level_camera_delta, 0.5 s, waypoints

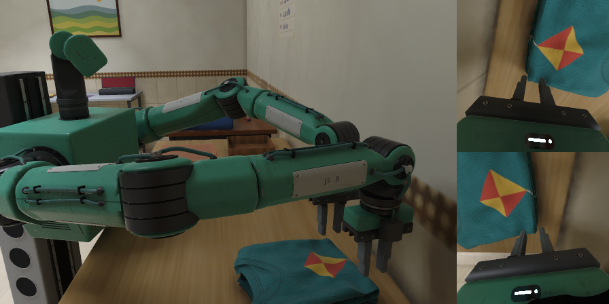R 261 393 543, 2 100 1, 97 -2 25, 27. L 222 395 690, 0 100 0, -97 0 -25, 27. Base. Camera 497, -1 29 96, 100 2 0

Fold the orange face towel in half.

R464447481499500501506 L458448510500500500507
